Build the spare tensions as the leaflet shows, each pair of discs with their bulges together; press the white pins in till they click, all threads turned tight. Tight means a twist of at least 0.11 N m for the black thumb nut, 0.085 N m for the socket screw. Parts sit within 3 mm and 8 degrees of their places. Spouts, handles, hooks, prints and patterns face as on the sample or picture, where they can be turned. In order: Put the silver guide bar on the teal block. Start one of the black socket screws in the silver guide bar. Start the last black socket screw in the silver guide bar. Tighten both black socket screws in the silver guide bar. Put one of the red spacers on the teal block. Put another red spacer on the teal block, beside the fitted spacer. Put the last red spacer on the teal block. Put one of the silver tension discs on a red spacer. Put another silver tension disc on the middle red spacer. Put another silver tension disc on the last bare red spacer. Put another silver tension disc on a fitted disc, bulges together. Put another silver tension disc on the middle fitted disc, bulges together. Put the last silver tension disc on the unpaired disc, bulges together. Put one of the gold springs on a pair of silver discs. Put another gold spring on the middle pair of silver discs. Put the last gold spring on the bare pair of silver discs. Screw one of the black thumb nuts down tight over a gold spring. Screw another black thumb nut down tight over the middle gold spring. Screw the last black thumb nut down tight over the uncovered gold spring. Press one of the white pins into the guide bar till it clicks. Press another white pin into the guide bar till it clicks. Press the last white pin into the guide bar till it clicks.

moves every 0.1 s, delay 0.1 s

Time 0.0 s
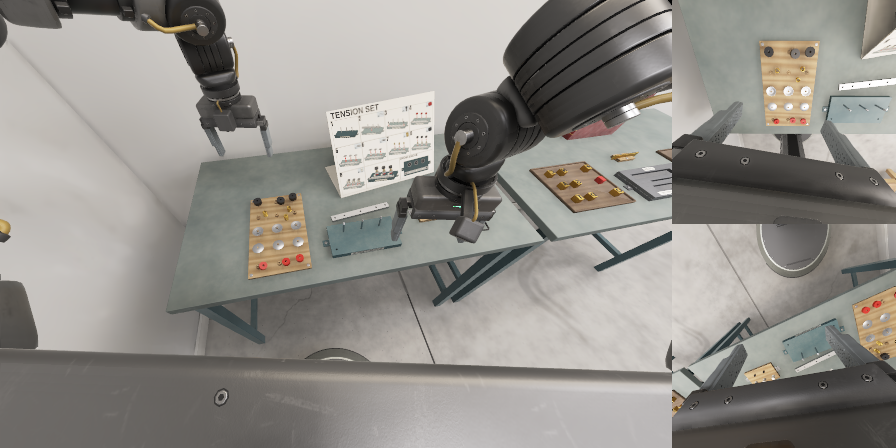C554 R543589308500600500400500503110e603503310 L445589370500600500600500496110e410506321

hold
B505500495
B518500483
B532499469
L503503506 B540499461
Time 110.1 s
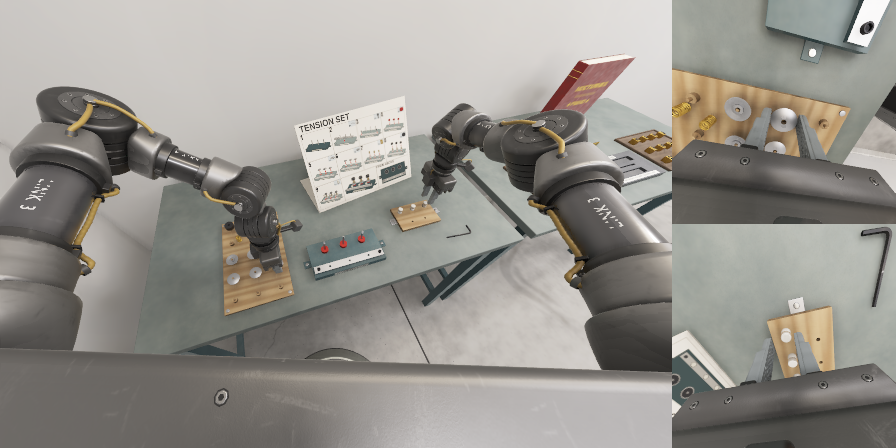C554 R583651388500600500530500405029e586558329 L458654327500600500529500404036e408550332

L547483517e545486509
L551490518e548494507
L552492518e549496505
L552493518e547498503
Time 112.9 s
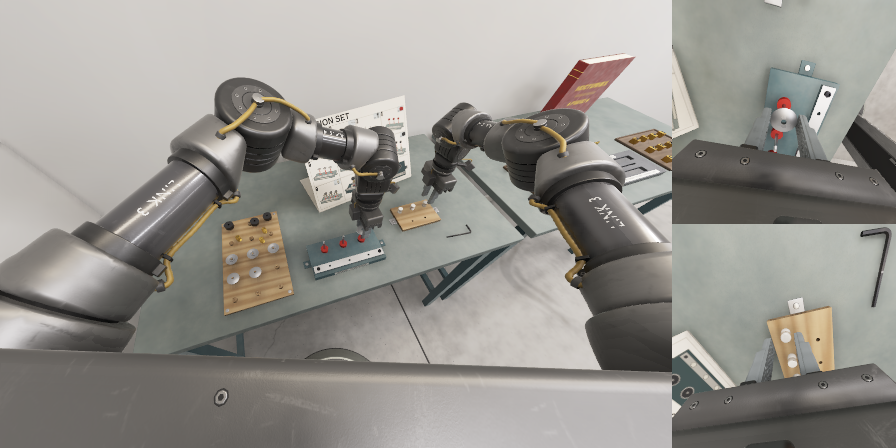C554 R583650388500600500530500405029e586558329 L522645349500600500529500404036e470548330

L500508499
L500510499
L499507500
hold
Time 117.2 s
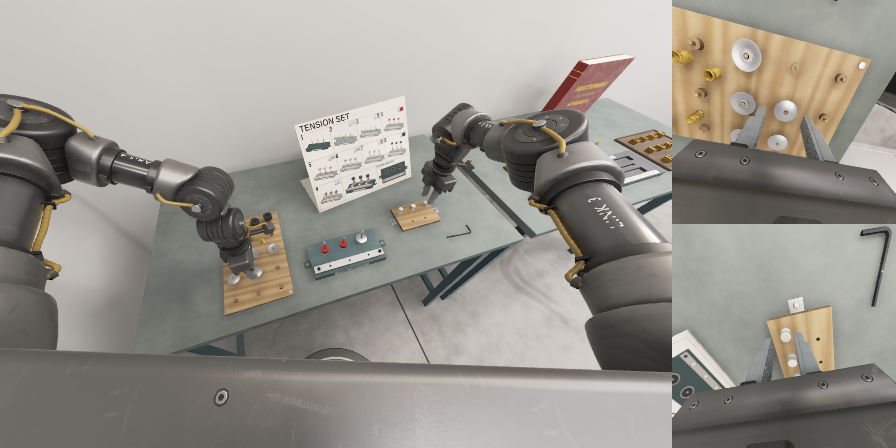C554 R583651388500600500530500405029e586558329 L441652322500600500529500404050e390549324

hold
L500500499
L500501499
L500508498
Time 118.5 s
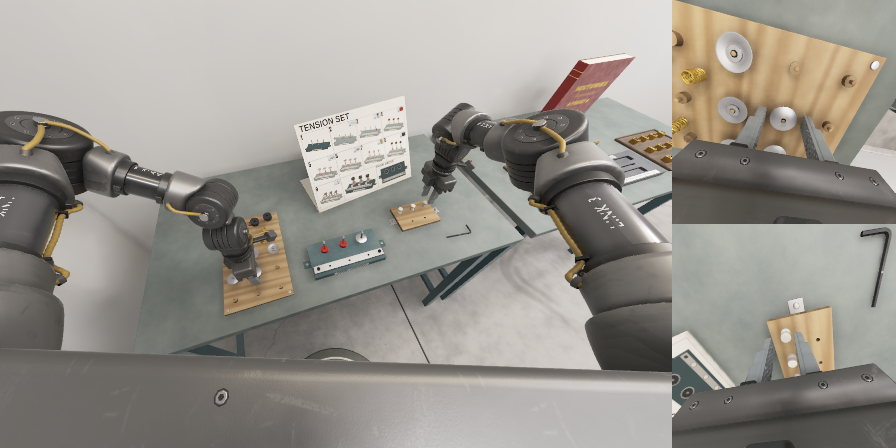C554 R583651388500600500530500405029e586558329 L441659321500600500529500404050e390555324

L501500500
hold
L501500500
hold
hold
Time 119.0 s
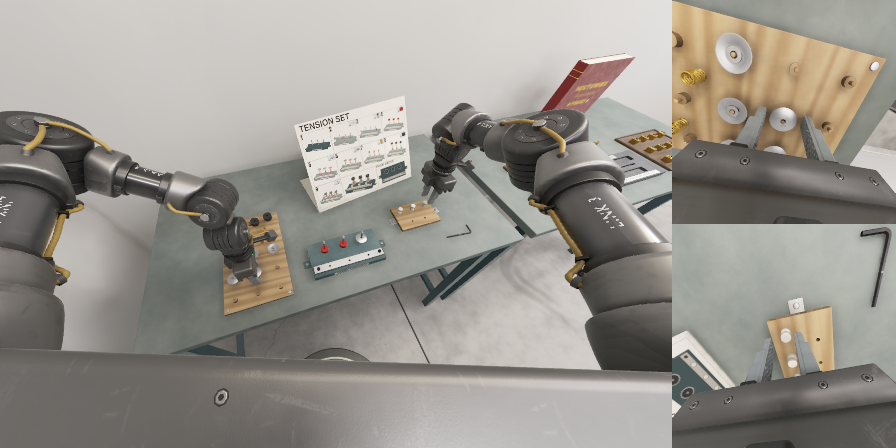C554 R583651388500600500530500405029e586558329 L441659321500600500529500404050e390555325

L500500500500499500460
L500500500500499500460
L500500500500500500460
L500500500500501500463
L501497500
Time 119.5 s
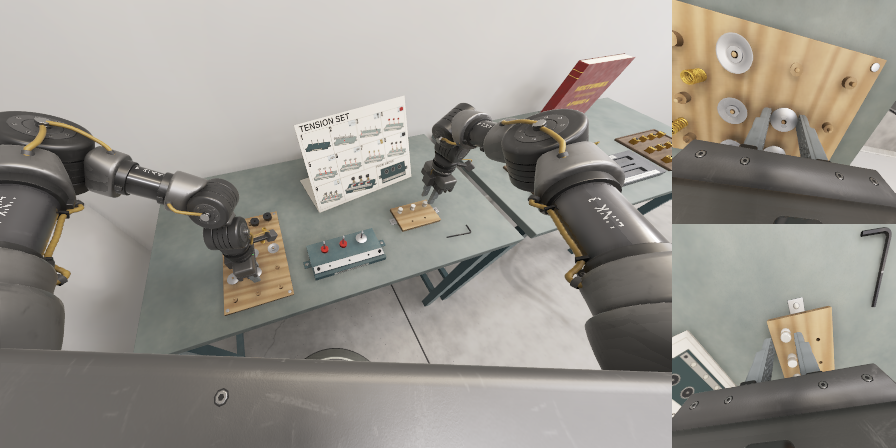C554 R583651388500600500530500405029e586558329 L441659321500600500530500405036e390555325

L503486501
L508475502
L523472508
L538476513e537478517
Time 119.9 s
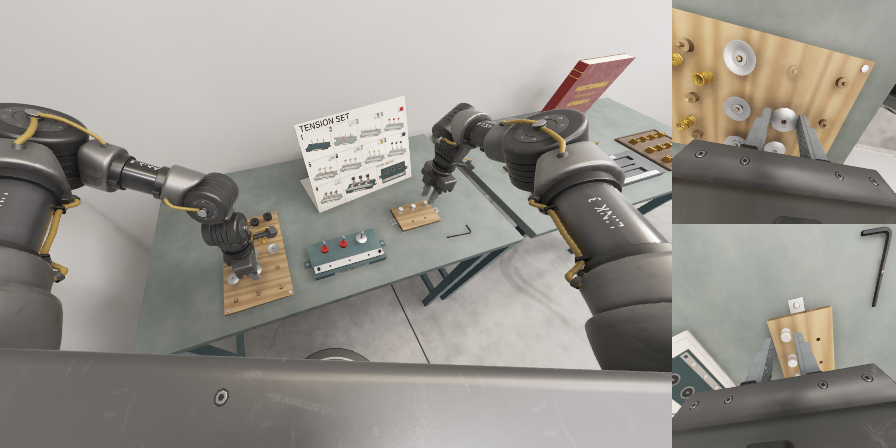C554 R583651388500600500530500405029e586558329 L443654322500600500529500404036e391551325

L548484518
L552489519
L552492519
L552493519
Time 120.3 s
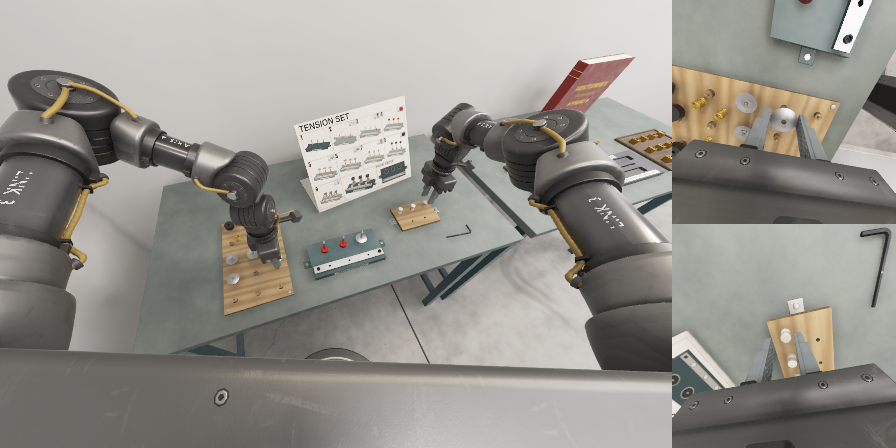C554 R583651388500600500530500405029e586558329 L461647328500600500529500404036e409545332

L551493518e550497508
L551493518e550496505
L552492519e550496502
L552492519e548498500
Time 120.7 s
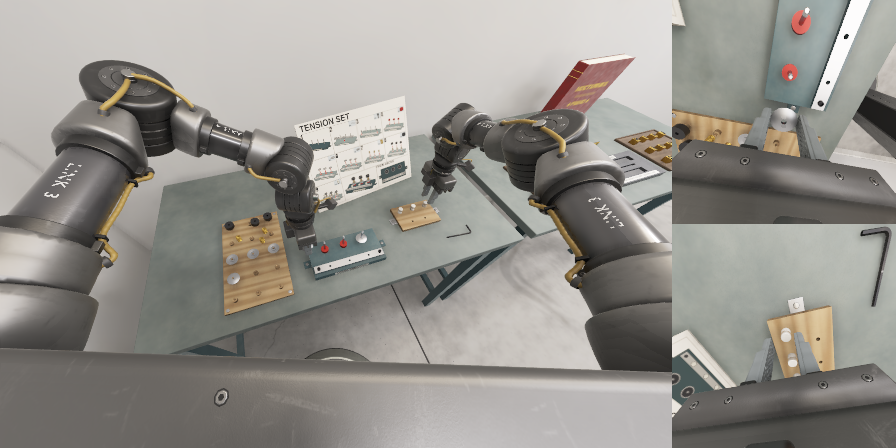C554 R583651388500600500530500405029e586558329 L483644336500600500529500404036e430544336

L549492518e548499497
L544494516e542499496
L529501511
L514507505
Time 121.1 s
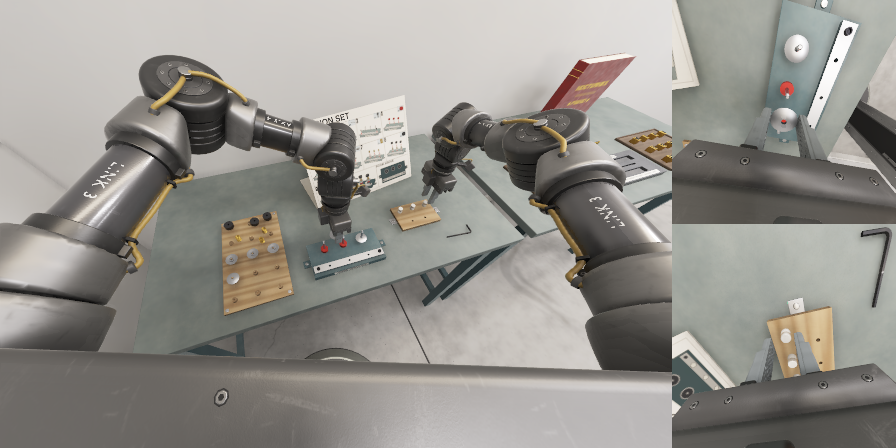C554 R583651388500600500530500405029e586558329 L503640343500600500529500404036e450543335

L503511501
L499509501
L499506500
hold
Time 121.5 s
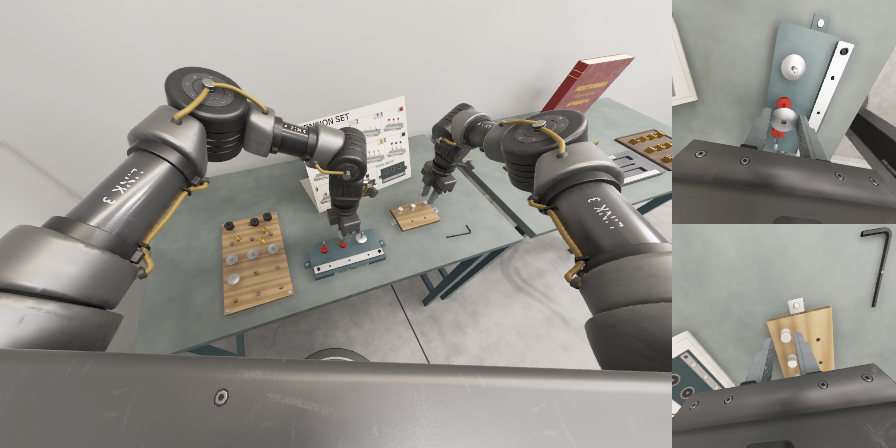C554 R583651388500600500530500405029e586558329 L507644345500600500529500404036e454546334

hold
hold
L499501500
L499503500
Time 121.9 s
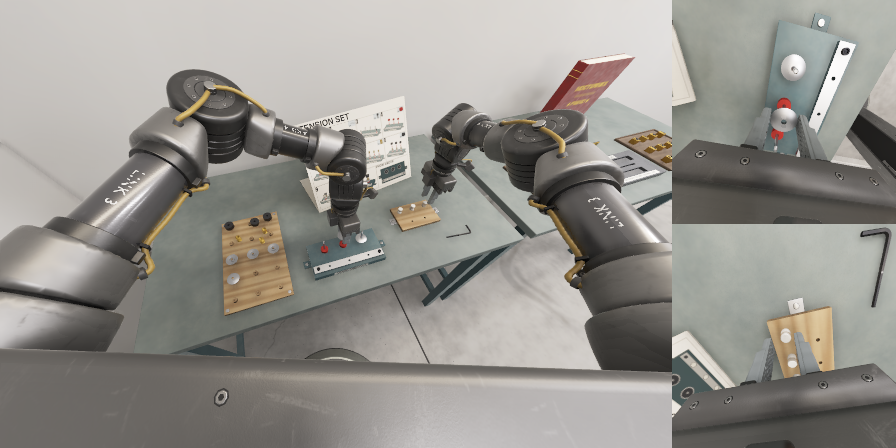C554 R583651388500600500530500405029e586558329 L507645345500600500529500404036e454547334

L500505500
L500506500
L500508499
L499510499
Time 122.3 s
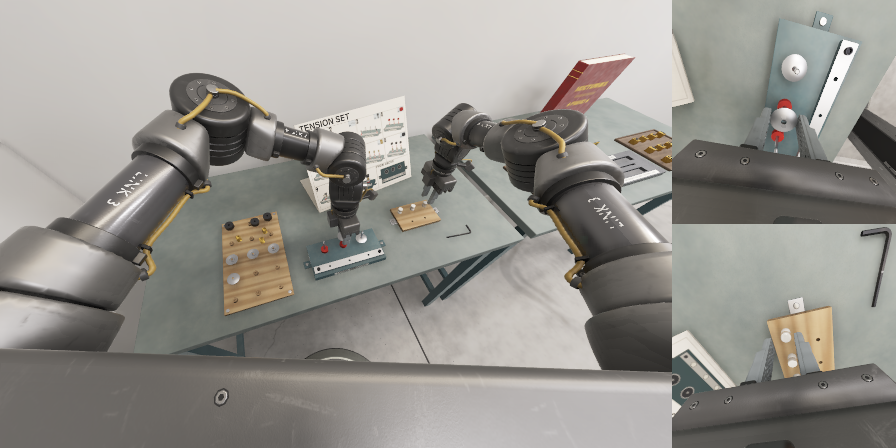C554 R583651388500600500530500405029e586558329 L507647345500600500529500404036e454548334

hold
L500502500
hold
hold
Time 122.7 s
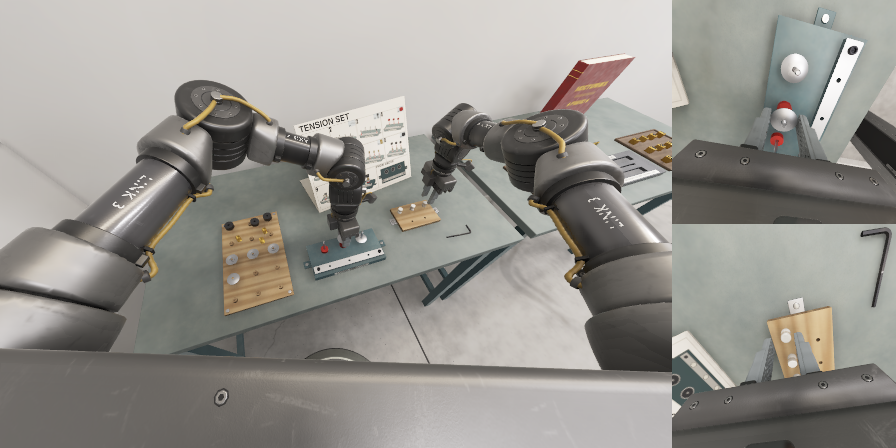C554 R583651388500600500530500405029e586558329 L507649345500600500529500404036e454550334

L500508500
L500516500
L500518500
L500514500
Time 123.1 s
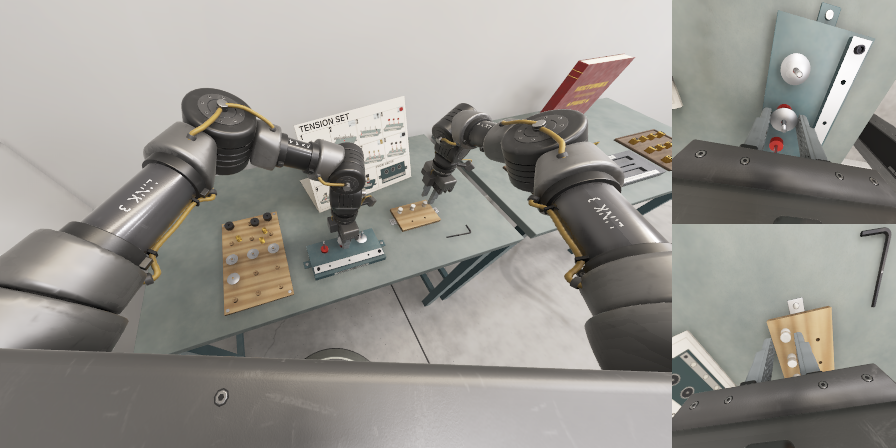C554 R583651388500600500530500405029e586558329 L507654345500600500529500404036e455553334

L499508500
hold
hold
L500499500500500500514
hold
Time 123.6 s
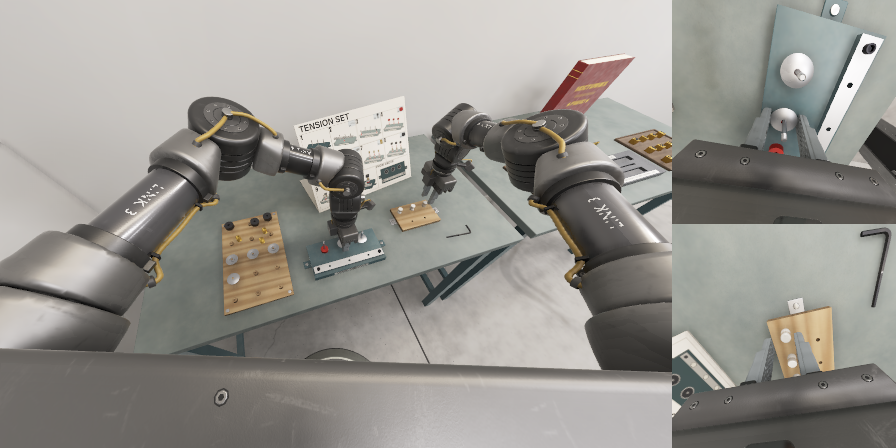C554 R583651388500600500530500405029e586558329 L507657345500600500529500404036e455556334

hold
L500500499
L498499499
L492492497
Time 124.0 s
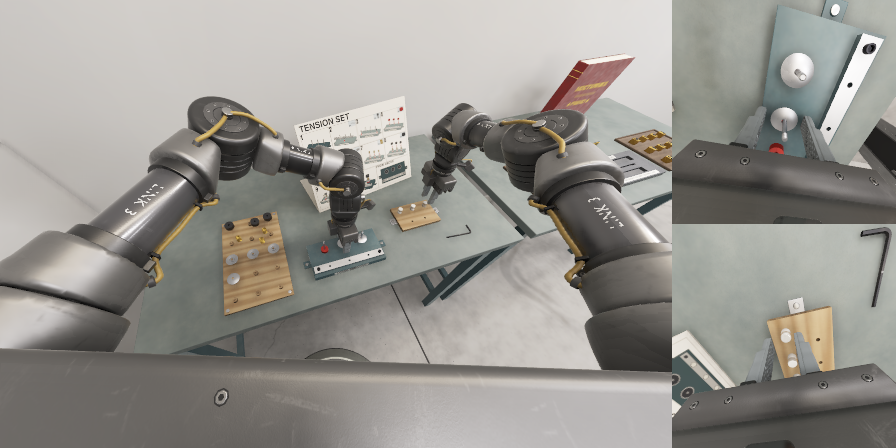C554 R583651388500600500530500405029e586558329 L507656345500600500529500404050e455556334

L483486494
L468488489e468485505
L455494485
L449496483
